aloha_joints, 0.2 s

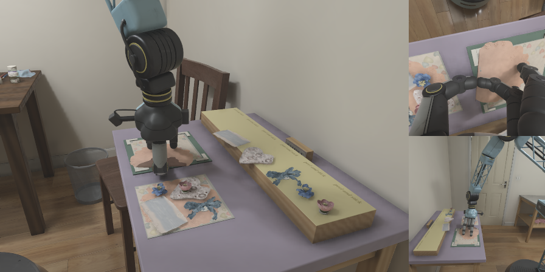R joints -8 50 -18 109 48 32 -138, 672 -16 11, -1 17 -98, -1 98 17, 0, tips 0 -10 157, 30 95 176, 0 9 159, -30 95 176. Torso joints 557. Base. Camera 708 -638 373, 10 90 -42, 99 -10 1
[-0.138, 0.878, -0.306, 1.906, 0.839, 0.563, -2.403, 0.00, 0.000, -0.010, 0.157, 0.030, 0.095, 0.176, 0.000, 0.009, 0.159, -0.030, 0.095, 0.176, 0.557, 0.000, 0.000, 0.000]

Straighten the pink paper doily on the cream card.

[-0.127, 0.879, -0.309, 1.904, 0.835, 0.563, -2.411, 0.00, 0.000, -0.001, 0.150, 0.030, 0.095, 0.176, 0.000, -0.013, 0.144, -0.030, 0.095, 0.176, 0.557, 0.000, 0.000, 0.000]
